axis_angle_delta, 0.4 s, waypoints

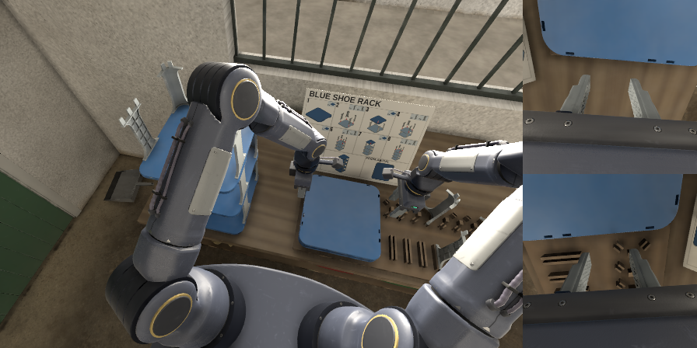R 474 -317 111, 0 5 -100, 100 -1 0, 50. L 477 -25 113, -1 -6 -100, -100 1 1, 50. Base. Camera 42 14 834, 53 12 -84, 22 -98 0

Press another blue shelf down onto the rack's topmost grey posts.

right position: -0.1 0.1 -1.8
left position: 0.0 -0.2 -1.8
base: 0.0 0.0 0.0
